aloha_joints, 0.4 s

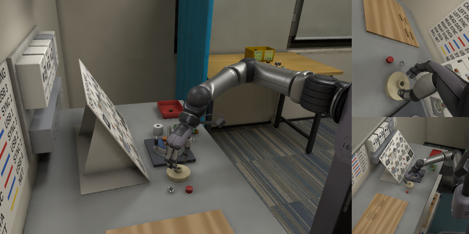R joints 93 95 82 116 -96 -49 6, 446 -325 47, 0 0 -100, 96 28 0, 40, tips 13 14 104, 20 66 106, 5 66 105, -8 34 55. Torso joints 658. Base. Camera 872 263 546, -51 -74 -43, -83 56 4
[1.626, 1.659, 1.429, 2.023, -1.680, -0.850, 0.110, 0.49, 0.013, 0.014, 0.104, 0.020, 0.066, 0.106, 0.005, 0.066, 0.105, -0.008, 0.034, 0.055, 0.658, 0.000, 0.000, 0.000]

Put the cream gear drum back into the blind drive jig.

[1.599, 1.652, 1.387, 2.012, -1.711, -0.786, 0.116, 0.49, 0.013, 0.013, 0.104, 0.020, 0.065, 0.105, 0.005, 0.066, 0.105, -0.008, 0.034, 0.055, 0.658, 0.000, 0.000, 0.000]
